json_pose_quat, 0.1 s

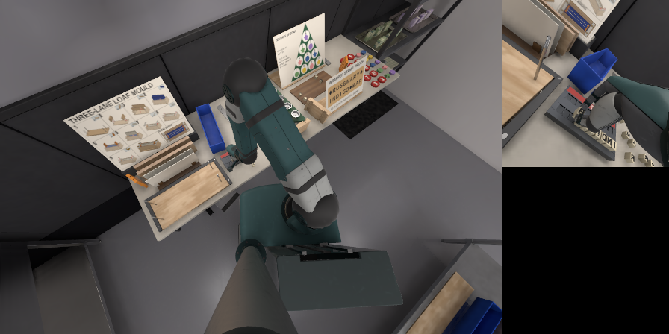R 388 250 60, -2 6 -100, 87 49 1, 3, tips 16 34 123, 16 60 125, 6 45 63. Base. Head -3 68. Camera -3 170 893, 37 -2 -93, -5 -100 0
{"arm": {"position": [0.388, 0.250, 0.060], "rotation": [0.027, -0.503, -0.864, -0.022], "gripper": 0.003, "thumb": [0.016, 0.034, 0.123], "index": [0.016, 0.060, 0.125], "middle": [0.006, 0.045, 0.063]}, "base": [0.000, 0.000, 0.000], "head": [-0.046, 1.187]}

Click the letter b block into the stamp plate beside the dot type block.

{"arm": {"position": [0.388, 0.249, 0.051], "rotation": [0.031, -0.509, -0.860, -0.029], "gripper": 0.000, "thumb": [0.020, 0.063, 0.110], "index": [0.021, 0.032, 0.111], "middle": [0.006, 0.044, 0.063]}}
